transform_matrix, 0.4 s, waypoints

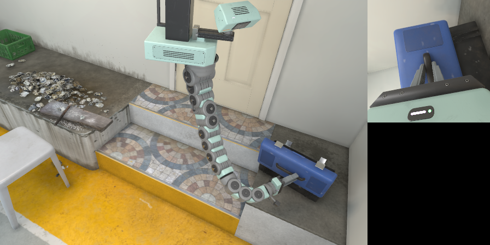R 700 -174 632, 81 56 14, 8 14 -99, 22. Base. Camera 228 -1157 1734, -12 76 -64, 98 19 4
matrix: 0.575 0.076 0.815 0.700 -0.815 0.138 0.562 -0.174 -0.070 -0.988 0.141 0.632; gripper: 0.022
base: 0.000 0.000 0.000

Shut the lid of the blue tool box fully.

matrix: 0.571 -0.011 0.821 0.712 -0.820 -0.027 0.571 -0.155 0.016 -1.000 -0.025 0.653; gripper: 0.000
